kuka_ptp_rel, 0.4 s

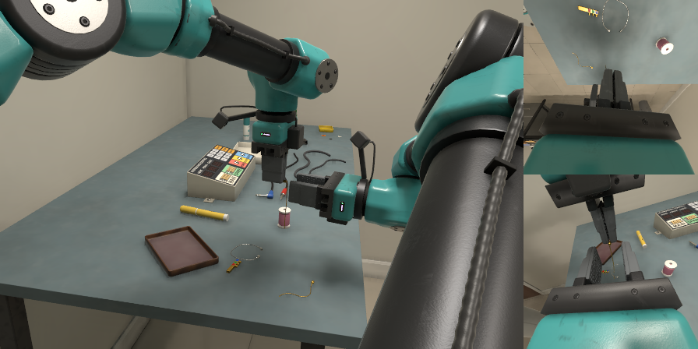R joints 7 59 64 73 80 57, 752 -112 158, 11 99 0, 99 -11 -1, 34. L joints -27 64 54 -18 72 -61, 757 -62 175, 0 -1 -100, 99 -10 0, 1. Camera 59 -226 437, 91 24 -34, 27 -96 4

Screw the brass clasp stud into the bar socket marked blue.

L: GRIP(0.0)
